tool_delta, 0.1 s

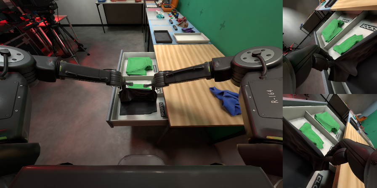R 84 498 432, 0 100 -1, -2 1 100, 0, tips 13 35 104, 18 42 105, 3 40 105, -10 38 102, -24 40 92. L -119 483 427, 0 100 0, 3 0 -100, 0, tips 16 -38 104, 20 -47 107, 3 -38 105, -11 -38 102, -24 -40 92. Base. Head 0 52. Camera 667, 0 79 61, 100 0 0

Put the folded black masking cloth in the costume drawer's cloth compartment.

R500511511499500500500t506538475i497477487m501488493r500500500l500501500 L500490512500500500500t503463474i494530485m501509494r500500500 B500500500
